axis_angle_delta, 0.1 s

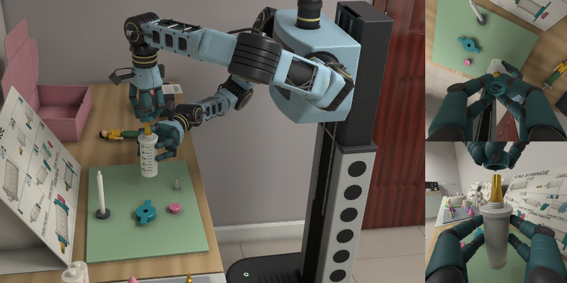R 492 122 123, 58 82 0, 82 -58 1, 36, tips 19 -25 130, 19 26 131, -19 26 131, -19 -26 131. L 496 129 229, 0 0 -100, 37 -93 0, 7, tips 19 11 129, 19 -11 129, -19 -9 129, -19 9 129. Base. Camera 564 1358 851, -16 -85 -50, -98 18 2

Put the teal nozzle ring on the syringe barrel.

right position: 0.0 0.0 0.0; gripper: 2.1; thumb: 0.0 2.8 -1.1; index: 0.0 -4.5 -2.7; middle: 0.0 -4.5 -2.7; ring: 0.0 4.4 -2.5
left position: 0.0 0.0 -1.2; rotation: 0.13 0.00 0.99 1.2; gripper: 0.0; thumb: -0.1 -0.9 -0.3; index: 0.1 1.6 -0.8; middle: 0.1 1.1 -0.6; ring: 0.1 -1.2 -0.5
base: 0.0 0.0 0.0
